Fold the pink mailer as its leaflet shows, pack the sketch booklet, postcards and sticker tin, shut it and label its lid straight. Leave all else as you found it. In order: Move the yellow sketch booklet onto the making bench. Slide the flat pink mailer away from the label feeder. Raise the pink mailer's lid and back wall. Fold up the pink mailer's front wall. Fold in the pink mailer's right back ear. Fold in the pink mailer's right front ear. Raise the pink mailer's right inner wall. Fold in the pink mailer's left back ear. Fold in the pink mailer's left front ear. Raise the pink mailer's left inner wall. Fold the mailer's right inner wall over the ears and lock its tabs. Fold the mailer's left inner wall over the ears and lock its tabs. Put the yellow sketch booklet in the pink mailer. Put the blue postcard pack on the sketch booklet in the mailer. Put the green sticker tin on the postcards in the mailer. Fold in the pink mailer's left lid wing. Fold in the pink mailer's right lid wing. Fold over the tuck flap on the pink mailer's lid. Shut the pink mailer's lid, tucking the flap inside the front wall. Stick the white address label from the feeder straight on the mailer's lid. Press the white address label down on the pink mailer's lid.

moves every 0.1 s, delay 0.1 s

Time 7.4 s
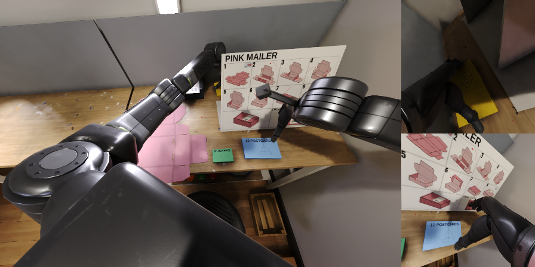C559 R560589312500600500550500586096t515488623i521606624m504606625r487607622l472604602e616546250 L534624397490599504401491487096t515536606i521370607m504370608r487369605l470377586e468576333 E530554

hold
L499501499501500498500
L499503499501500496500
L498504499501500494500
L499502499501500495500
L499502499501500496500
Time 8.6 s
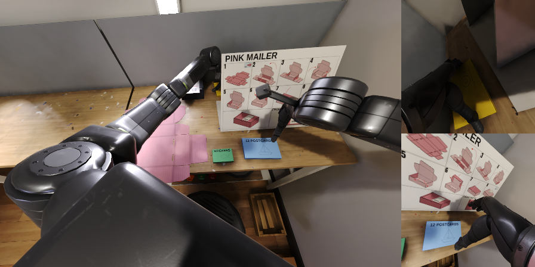C559 R560589312500600500550500586096t515488623i521606624m504606625r487607622l472604602e616546250 L534626397499600505401500487096t515537606i521370607m504370608r487369605l470377586e464580333 E530554

Li500505505m500505505r500505504l502506506
hold
Li500501500m500506504r500505504l501505506
Lt500496503i500502500m500500499r500499500l499497497
Lt500494505i500502501m500500498r500499500l499496496
Lr500501500
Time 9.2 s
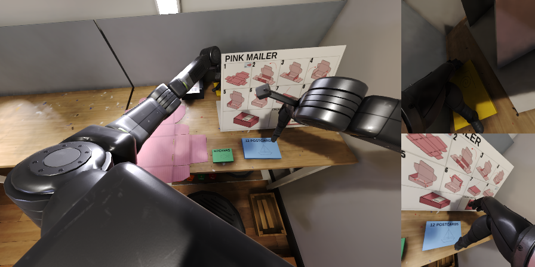C559 R560589312500600500550500586096t515488623i521606624m504606625r487607622l472604602e616546250 L534626397499600505401500487096t515537606i521372608m504372611r487372607l471383592e464580333 E530554

Li500503502m500501500r500502501
hold
Lt500496503m500502501
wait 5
L500500499
L499497499
L499492499t499497502r500502501
L497486499
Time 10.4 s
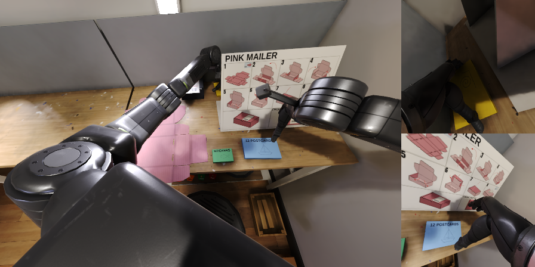C559 R560589312500600500550500586096t515488623i521606624m504606625r487607622l472604602e616546250 L534625397499600505401499487096t515535608i521372609m504372610r487372608l471381590e464580333 E530554

L495480500t499497502i500503503m500502502l500501501
L491475500498500499500t500496503i500502502
L488473501t501495503i500503502m500502501
L488477500498500500500t501497503i500503502m500504503r500504504l501503503
Li500503503m500504504
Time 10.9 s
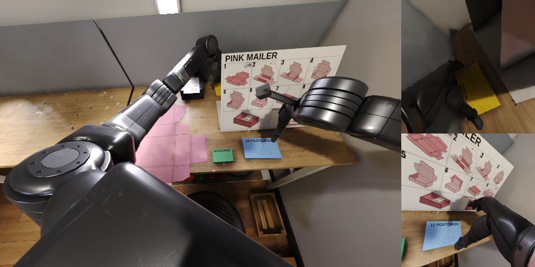C559 R560589312500600500550500586096t515488623i521606624m504606625r487607622l472604602e616546250 L530615398500600503401500487096t515529612i521377612m504375612r487374608l471382591e461578334 E530554

L499495499m500504504r500505504l500503503
Lt500499501i500503503m500504504r500506504l500504504
Lt500498502i500505504m500505504r500506504l500505504
Lt500498502i500505504m500505504l500505504
Lt500497502i500506504m500506504r500505503l500506504
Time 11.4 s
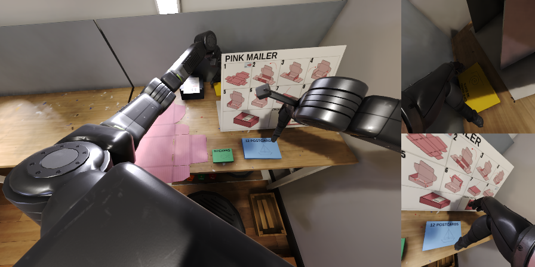C559 R560589312500600500550500586096t515488623i521606624m504606625r487607622l472604602e616546250 L529613398500600502401500487096t515527614i521381616m504381618r487382615l472388597e460576335 E530554

Lt500496502i500507504m500506503r500505503l500507505
Lt500495502i500507504m500506503l500506504
Lt500495503i500506504m500506503r500504503l500504502
Lt500496503i500506503m500505503r500504503l500503502
Lt500496503i500506503m500505502r500505503
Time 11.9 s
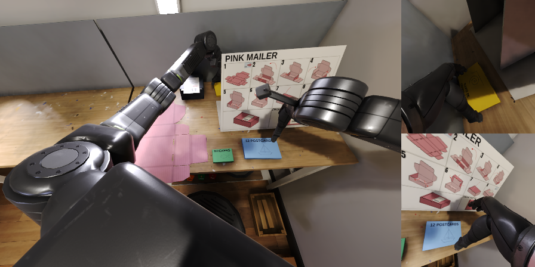C559 R560589312500600500550500586096t515488623i521606624m504606625r487607622l472604602e616546250 L529613398500600502401500487096t515521618i521390622m504390623r488388619l472399604e460576335 E530554

Lt500495503i500505502m500505501r500506502l500498499
Lt500493503i500504501m500505500r500506501l500499500
Lt500494503i500505501m500505500r500505500l500502501
Lt500494502i500505500m500505500r500504500
Li500505500m500505500r500504500l500504502
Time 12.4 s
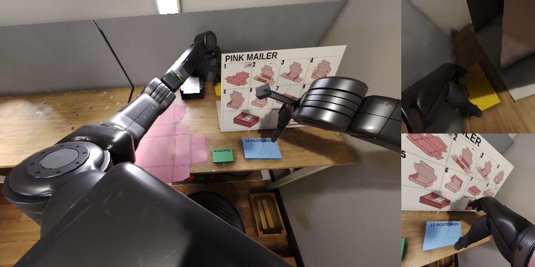C559 R560589312500600500550500586096t515488623i521606624m504606625r487607622l472604602e616546250 L529613398500600502401500487096t515513623i521399625m504398625r488397622l472400605e460576335 E530554

Lt500494501i500504500m500505500r500505500l500505502
Lt500493501i500505500m500505500
Li501505500m500505500r500504500l500503501
Li501504500m500505500r500505500l500504501
Li500505500m500505500l500509501
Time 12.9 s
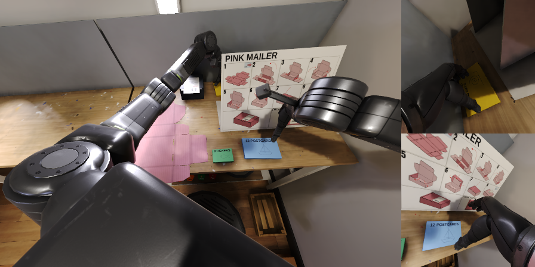C559 R560589312500600500550500586096t515488623i521606624m504606625r487607622l472604602e616546250 L529613398500600502401500487081t515503626i521408625m504406625r488404622l473408608e460576335 E530554

Lt500499499i500505500m500505500r500505500
Lt500497500i500505500m500505500r500505500l500506500
Lt500496500i500505500m500505500r500505500l500506500
Lt500496500i500505500m500505500r500505500l500506500
Lt500496500i500505500m500505500r500505500l500506500
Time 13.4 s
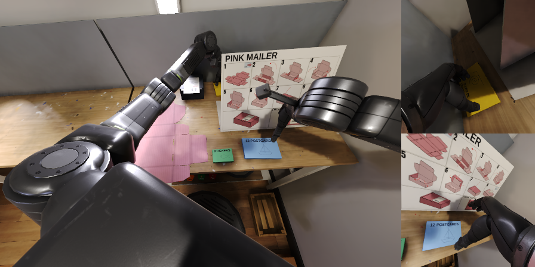C559 R560589312500600500550500586096t515488623i521606624m504606625r487607622l472604602e616546250 L529613398500600502401500487072t515501625i521414625m504413625r488411622l473418609e460576335 E530554

Lt500496500i500505500m500505500r500505500l500506500
Lt500496500i500505500m500505500r500505500l500506500
Lt500496500i500505500m500505500r500505500l500506500
Lt500496500i500505500m500505500r500505500l500505500
Lt500496500i500505500m500505500r500505500l500505500
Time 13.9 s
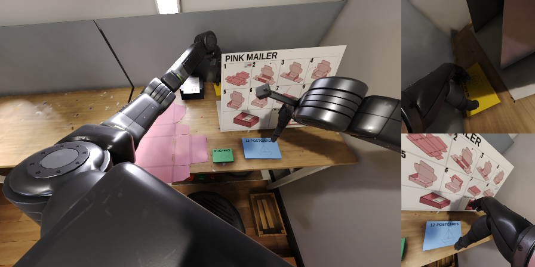C559 R560589312500600500550500586096t515488623i521606624m504606625r487607622l472604602e616546250 L529613398500600502401500487057t515494625i521423625m504422625r488419622l473429609e460576335 E530554

Lt500495500i500505500m500505500r500505500l500505500
Lt500495500i500505500m500505500r500505500l500505500
Lt500494500i500505500m500505500r500505500l500505500
Lt500494500i500505500m500505500r500505500l500504500
Lt500494500i500505500m500505500r500505500l500504500
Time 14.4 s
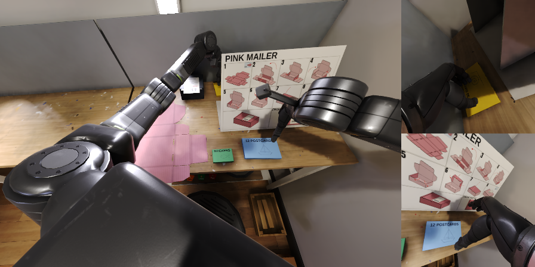C559 R560589312500600500550500586096t515488623i521606624m504606625r487607622l472604602e616546250 L529613398500600502401500487042t515487625i521431625m504430625r488427622l472437609e460576335 E530554

Lt500494500i500505500m500505500r500505500l500504500
Lt499493500i500505500m500505500r500505500l500504500
Lt499493500i500506500m500505500r500505500l500504500
Lt500493500i500506500m500505500r500505500l500504500
Lt500493500i500506500m500505500r500505500l500505500
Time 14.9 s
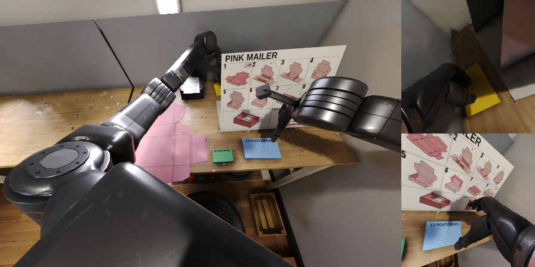C559 R560589312500600500550500586096t515488623i521606624m504606625r487607622l472604602e616546250 L529613398500600502401500487026t515478625i521438626m504437625r488434622l472442609e460576335 E530554

Lt500493500i500506500m500505500r500505500
Lt500493500i500506500m500505500r500505500
Lt500493500i500506500m500505500r500505500
Lt500493500m500505500r500505500
Lt500496500i500502500m500503500l500499500
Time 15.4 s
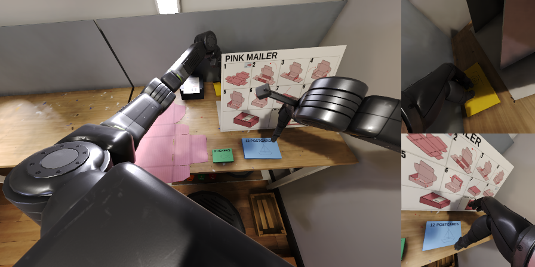C559 R560589312500600500550500586096t515488623i521606624m504606625r487607622l472604602e616546250 L529613398500600502401500487006t515467625i521447626m504445625r488443622l472447609e460576335 E530554

Lt500504500i500490500m500492500r500493500l500488500
Lt500511500i500485500m500485501r500487500l500483500
Lt500515500i500480500m500481500r500483500l500483501
Lt500518500i500480500m500482500r500483500l500483501
Lt500519499i500480499m500483499r500482500l500481500
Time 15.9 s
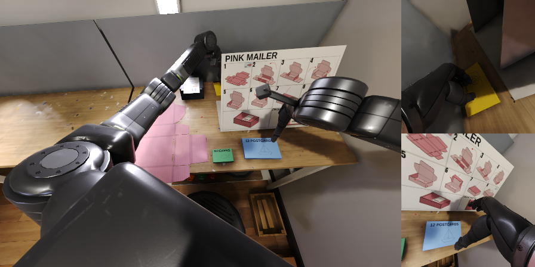C559 R560589312500600500550500586096t515488623i521606624m504606625r487607622l472604602e616546250 L529613398500600502401500487030t515476625i521432626m504430626r488430622l472429610e460576335 E530554

Lt500519499i500482499m500487500r500486500l500484499
Lt500515500i500482499m500485500r500483500l501486497
Lt500515501i500482500m500483501r500483500l501488496
Lt500517499i500482498m500483500r500483499l500484493
Lt500519494i500483495m500482497r500486497l500486492
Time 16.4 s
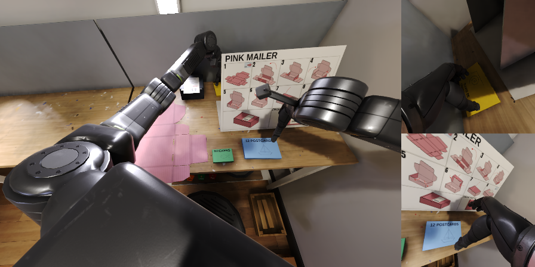C559 R560589312500600500550500586096t515488623i521606624m504606625r487607622l472604602e616546250 L529613398500600502401500487085t515503625i521401626m504405626r488403622l473404607e460576335 E530554

Lt500518492i500485492m500483493r500485494l500485490
Lt500518491i500483489m500480489r500479488l499485488
Lt501519487i500483487m500479485r500479486l497483485
Lt499514489i500490492
Lt499508493i500492494m500492494r500492494
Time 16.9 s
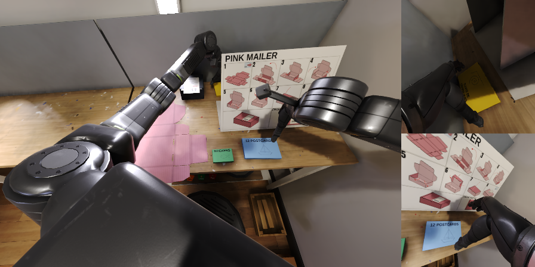C559 R560589312500600500550500586096t515488623i521606624m504606625r487607622l472604602e616546250 L529613398500600502401500487096t516528614i521375612m504375612r488375609l471383592e460576335 E530554

Lt499506495i500496497m500497498
Lt500502497l499497496
L502500498500500501500r500499499l499497496
L507503497500500504500
L512507497500500506500
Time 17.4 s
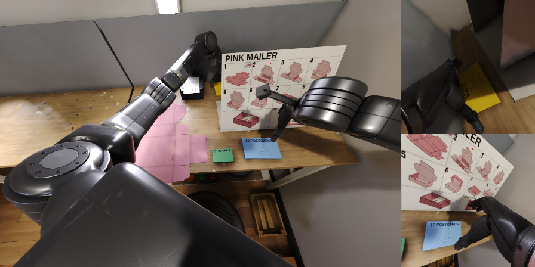C559 R560589312500600500550500586096t515488623i521606624m504606625r487607622l472604602e616546250 L529614398499600502401499487096t515536606i521370607m504370609r488369605l470379588e461576335 E530554

L514510496500501506500
L512511497500501505500
L508513497l499497496
L504513498501500502500
L501513499
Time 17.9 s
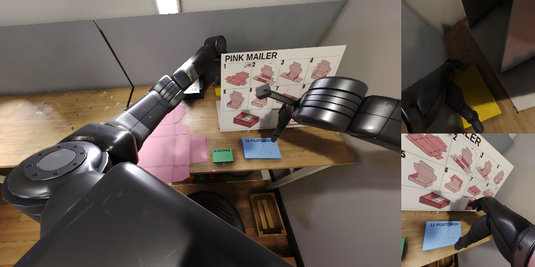C559 R560589312500600500550500586096t515488623i521606624m504606625r487607622l472604602e616546250 L534619397491600502401491488096t515536606i521370607m504370609r488369604l470379588e469574334 E530554

L501510499
L499507499
L498502499t500496504i500504503m500503503r500504504l500499499
L496498498t500497502i500503502m500501500
L495496497500501500500t500499501m500501501r500502502l501502502
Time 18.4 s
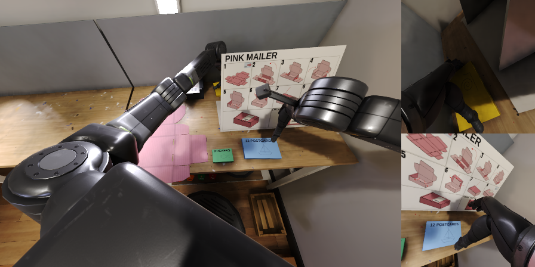C559 R560589312500600500550500586096t515488623i521606624m504606625r487607622l472604602e616546250 L535624397490599503401490488096t515536607i521371608m504370609r488370605l470378587e470575333 E530554

L494495497500503500500t500496503i500505504m500505504r500504503l501503503
L494495496500506500500t500497504m500504504r500506504l501504504
L492495494500508500500t500496504i500499500m500505504
L492496493500509500500t500497503i500497498m500505504r500505504l501503503
L492496493500509501500t500497502m500505504r500504503l501503503
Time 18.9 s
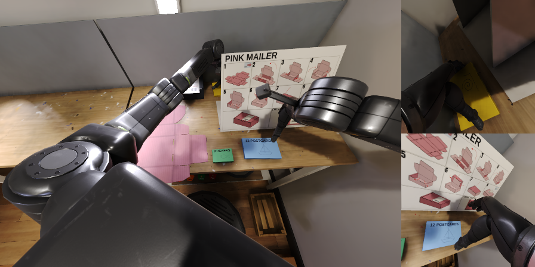C559 R560589312500600500550500586096t515488623i521606624m504606625r487607622l472604602e616546250 L532623395490599503401490495096t515531612i521376612m504376614r488377611l471382591e467576334 E530554

L494496493500509501500t500494504m500505504r500504503l500503503
L495496494500509501500t500492505i500502501m500501500l500502502
L495496494500508500500t500498501i500504502m500501499
L493497494500507500500t500497501i500507504m500502500
L492498494500505500500t500492503i500509505m500505502r500502501l500502501
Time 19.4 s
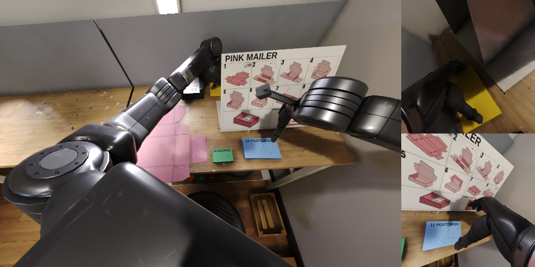C559 R560589312500600500550500586096t515488623i521606624m504606625r487607622l472604602e616546250 L529621392490599505401489512096t515523617i521376611m504380616r488382615l472385594e465576334 E530554

L491499495t500493503i500506504m500504502
L493499496t501493502i500505503m500505502r500503502l500502502
L497498497499500501500t501495501i500504502m500504502r500503502l500502502
L500496498t500494502i500505503m500505503r500503502
L501492498500500502500t500495502i500504502m500504502r500502502l500503502
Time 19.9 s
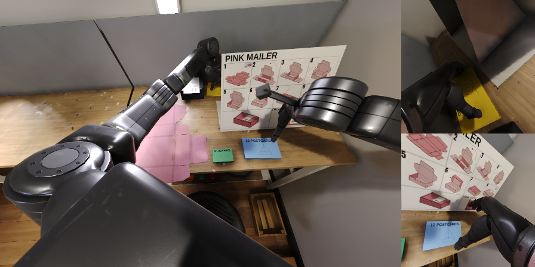C559 R560589312500600500550500586096t515488623i521606624m504606625r487607622l472604602e616546250 L526621391490599505402489515096t516514620i521384617m504385619r488385617l472388596e462578334 E530554

L500488499t500495502i500504502m500504502r500500501l500501500
L497484499501500501500t500495501i500504502m500504502
L495485499501500501500t500495501i500504502l500499499
L496490499t500512496i500493497m500497500
Lt500513496i500496500
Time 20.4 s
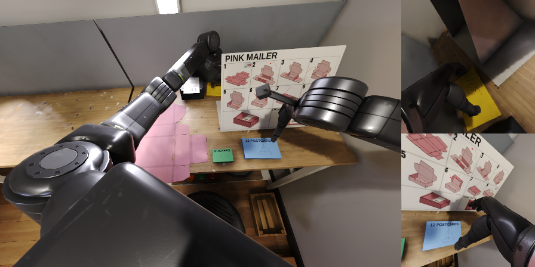C559 R560589312500600500550500586096t515488623i521606624m504606625r487607622l472604602e616546250 L524615391487599506402486515096t515506623i521391620m504391622r488386618l472390597e461576335 E530554

Lm500496499l500500501
Lt500504499i500502502
Lm500501501r500503501l500503502
L498499501499499497500t500497502i500505502m500504502r500504502l500504503
L496500504499498494500t500498501i500502501m500501500r500506503l500505503
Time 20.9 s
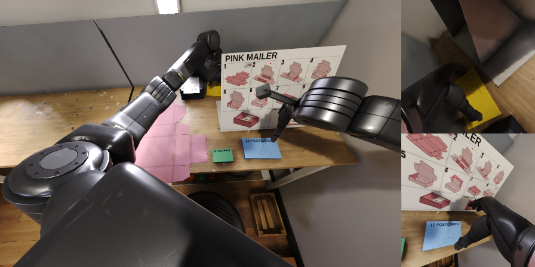C559 R560589312500600500550500586096t515488623i521606624m504606625r487607622l472604602e616546250 L524615391487599506402486515096t515519619i521387620m504387621r488387618l472390598e461575335 E530554

L494501506499498492500t500499500m500501500r500501501l500502501
L494502506499498491500t500496502i500503502m500504502r500505502l500504503
L495504505499498493500t500497502m500504502
L497505503i500504502m500504502
L499507500500499499500t500497502i500504502m500504501
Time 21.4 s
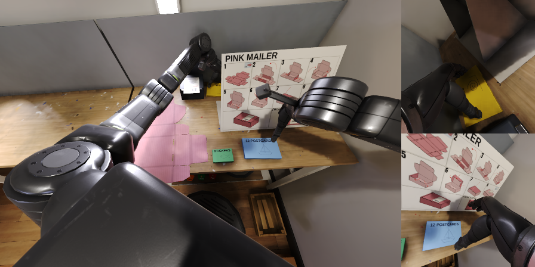C559 R560589312500600500550500586096t515488623i521606624m504606625r487607622l472604602e616546250 L523617394500600503401499512096t515515622i521392623m504393624r488394622l472396603e458577334 E530554

L500508498t500496502m500503501
L500506498i500501501m500500501
L500502498500501500500t500499500m500500501l500499499
L500501495500502500500t500498500m500501500l501500500
L499501493500503500500t500493502i500504501m500503500l501500500
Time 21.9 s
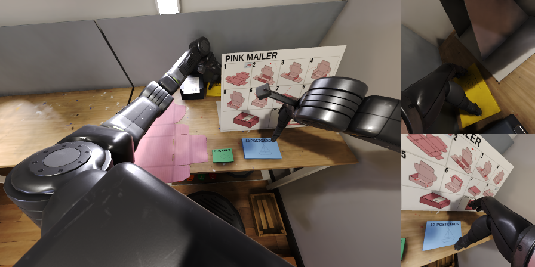C559 R560589312500600500550500586096t515488623i521606624m504606625r487607622l472604602e616546250 L522619394501600503401500512096t515511623i521395625m504395625r488395622l472397603e458579334 E530554

L499500493t500500501i500501500m501500500l500501501
L499498495500502501500t500501500m501501500r499501500
L499493497
L499489499
L500487501500497502500
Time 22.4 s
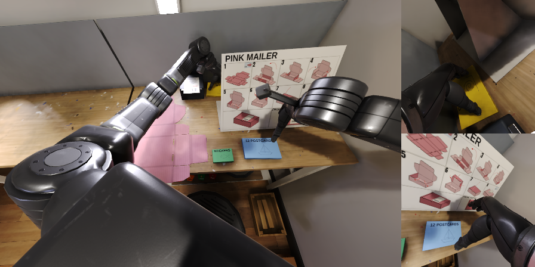C559 R560589312500600500550500586096t515488623i521606624m504606625r487607622l472604602e616546250 L522619392501600503401500515096t515510624i521401626m504396625r487396622l472397603e457580334 E530554

L500490503500493504500
L499492504499489506500
L498493505498486507500
L498494505498483507500
L498496505497482507500
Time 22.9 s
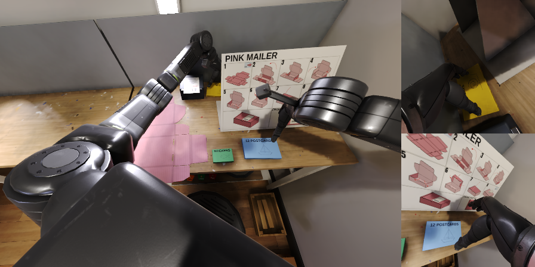C559 R560589312500600500550500586096t515488623i521606624m504606625r487607622l472604602e616546250 L521614394491600500400491498096t515510624i521401626m504397625r487396622l472397603e458577335 E530554

L498496503497482506500
L498497501496483504500
L498498499496483503500
L497499498496482502500e494500500
L497498496496481502500
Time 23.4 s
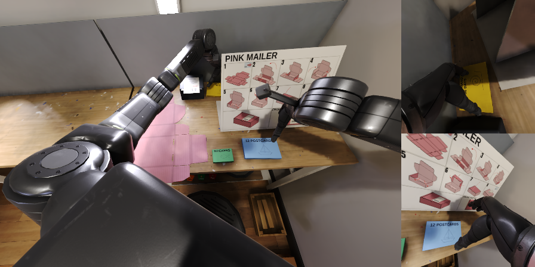C559 R560589312500600500550500586096t515488623i521606624m504606625r487607622l472604602e616546250 L520614396485598491406483471096t515510624i521401626m504397625r487396622l472397603e458576335 E530554

L497498496496480501500
L497498496496480500500
L497498496496481499500t500501499i501494498m500498500r500498500l500499499
L497498497497481499500t500503499i501493498m500496500r500496499l500497498
L497499498498481499500t500501500i500496499m500499500r501500500l500499500
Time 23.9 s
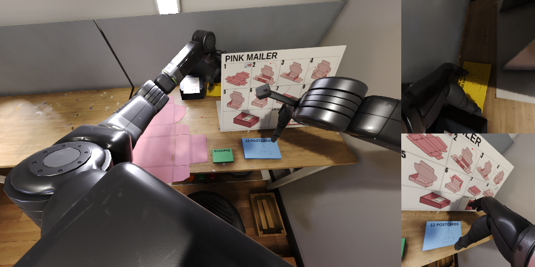C559 R560589312500600500550500586096t515488623i521606624m504606625r487607622l472604602e616546250 L519613394489597479421479443096t515510624i521400626m504396625r487395622l472398603e454578335 E530554

L498499498499481499500t500505498i500491497m500495499r500496498l500495497
L498500498499482498500t500505498i500493497m500495498r500495498
L498499499500481497500t500505498i500494497l500495497
L497501499502480497500i500497498
L497501499503480498500
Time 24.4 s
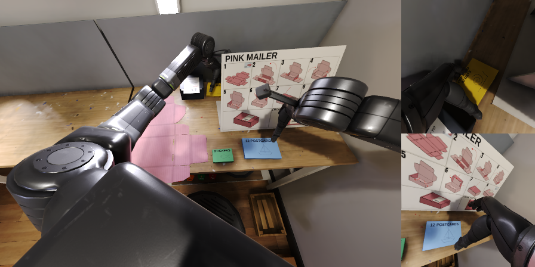C559 R560589312500600500550500586096t515488623i521606624m504606625r487607622l472604602e616546250 L518614393501597475446480418096t515517621i521392623m504389623r487389620l472393600e450582333 E530554

L498501498503481498500i500497498
L499501498504482497500t500499500
L499502498504484498500
L498502499504486499500
L499500499503489499500
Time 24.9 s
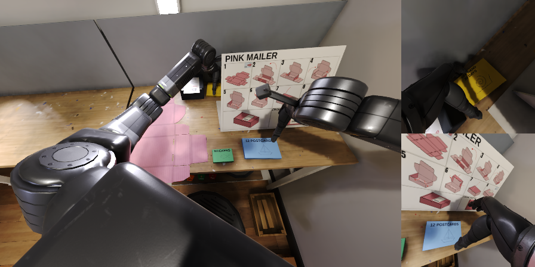C559 R560589312500600500550500586096t515488623i521606624m504606625r487607622l472604602e616546250 L517615394512598484474487404096t515516621i521394624m504389623r487388620l472392600e447587330 E530554

L500500499502493499500
hold
hold
hold
L500500500502499500500
L500502502505498501500
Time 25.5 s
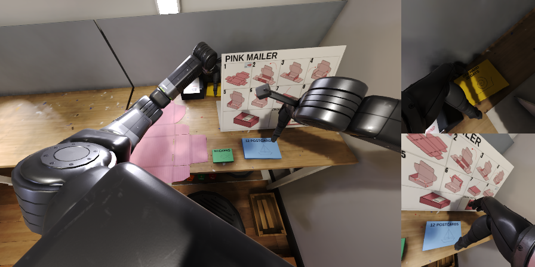C559 R560589312500600500550500586096t515488623i521606624m504606625r487607622l472604602e616546250 L517616394514598487482490402096t515516621i521394624m504389623r487388620l472392600e446589329 E530554

L500505502506497501500
L500506503506497500500
L500507502505498500500
L500506501504499500500
L500508499
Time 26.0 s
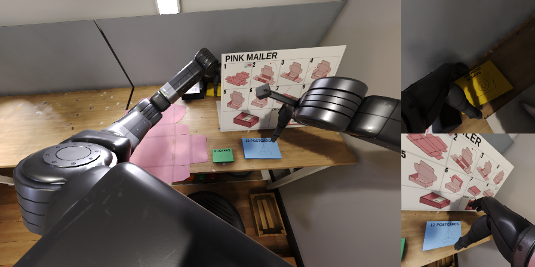C559 R560589312500600500550500586096t515488623i521606624m504606625r487607622l472604602e616546250 L517618396514599495486497401096t515516621i521394624m504389623r487388620l472392600e445591327 E530554

L499509499502499500500
L500508499
L500508499i500496497
Li500496497
L500501499i501495496
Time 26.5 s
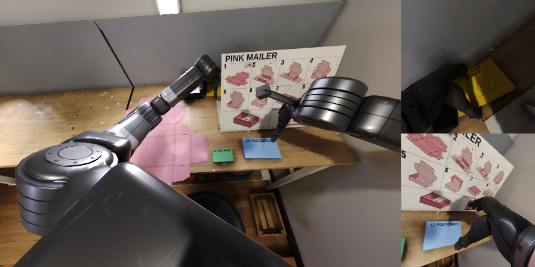C559 R560589312500600500550500586096t515488623i521606624m504606625r487607622l472604602e616546250 L517623396514599499487501401096t515516621i521392623m504389623r487388620l472392600e445593326 E530554

Li501496497
Li500499498m499500500
Li500501500
Lt500495502i500505503m500505502r500507502l500507504
Li500509505m500511503
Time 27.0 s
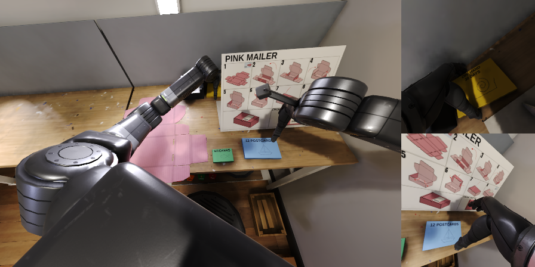C559 R560589312500600500550500586096t515488623i521606624m504606625r487607622l472604602e616546250 L517623396514599500487502401096t515516621i521389621m504389623r487388620l472392600e445593326 E530554

Li500509504l500505503
Lt500497501i500499499m500501500l500499500
Lt500488503i500501500m500499500
Lt500479504i499505501m500501500
Lt500479503i499509502m500504500r500503501
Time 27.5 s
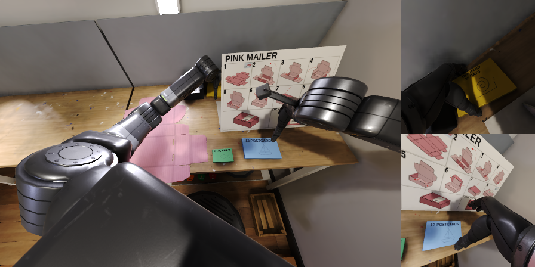C559 R560589312500600500550500586096t515488623i521606624m504606625r487607622l472604602e616546250 L517623396514599500487502401096t515511623i521393623m504392624r487394621l472397603e445593326 E530554

Lt500480504i499513504m500510503r501506502l500501500
Lt500479504i500517505r501507502l500503502
hold
Lr500505501
hold
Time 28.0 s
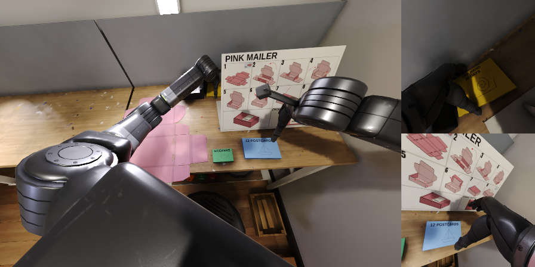C559 R560589312500600500550500586096t515488623i521606624m504606625r487607622l472604602e616546250 L517622397514599500487502401096t516510624i521394624m505393625r487395622l472400605e445593326 E530554

hold
L500500497
L500497497
L500492497498500500500
L500487498497501500500t499477504i500514504m499506501
L500482498495501500500
L500479498492501500500
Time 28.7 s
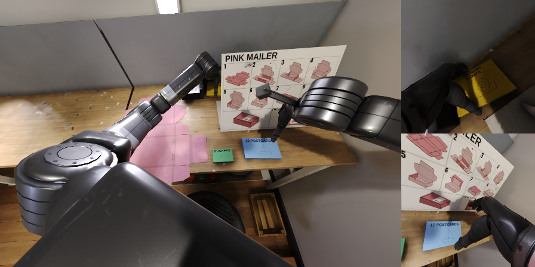C559 R560589312500600500550500586096t515488623i521606624m504606625r487607622l472604602e616546250 L517620396514599498487500401096t516510624i521394624m504394625r487395622l472400605e445592326 E530554

L500476498491501500500
L499474498491502500500
L500473497492502501500t498479503i499504501m502509500r502508502e507481511
L501470497494501502500i499499500m502511501r502510502
L501469497496500503500t497481503r502508502
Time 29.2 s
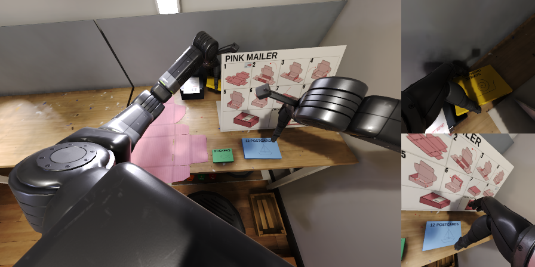C559 R560589312500600500550500586096t515488623i521606624m504606625r487607622l472604602e616546250 L517608394513598482484484402094t516507625i521405627m503391625r486392621l472400605e449585331 E530554

L500470497498500503500l500501501
L494474497500501504500t496481503
L487478498501501504500t496482502i500503500m501510501r502507502
L475482498501502505500r502508502l499499500
L465486497502503505500
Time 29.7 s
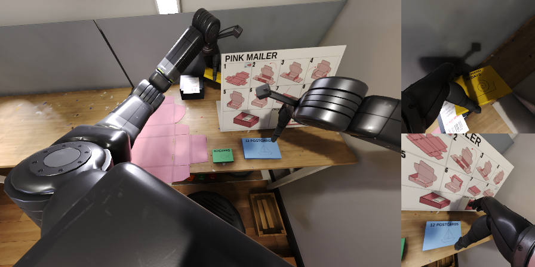C559 R560589312500600500550500586096t515488623i521606624m504606625r487607622l472604602e616546250 L513595394506598480485482403090t515505625i521407628m504394625r486391621l473401605e450577335 E530554

L458490495504505504500t501482502i499500500m499506501r500504501
L456495491505507503500t503515498i500487497m499499500r499500499
L455497488506509502500
L470497490504507501500m500497499
L488498494502503500500i501494498
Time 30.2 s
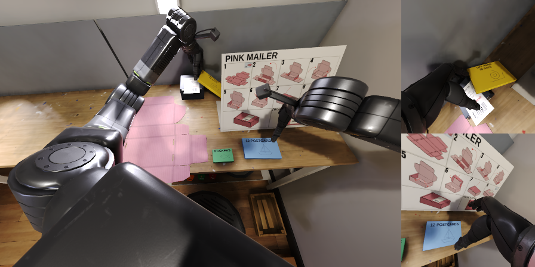C559 R560589312500600500550500586096t515488623i521606624m504606625r487607622l472604602e616546250 L492592391499599488475488404087t515503626i520401626m504400626r487399622l472400605e433578332 E530554

Lt500502499
hold
hold
hold
L502498491505502501500t500496500i500499499m500504500r500504500l500501500
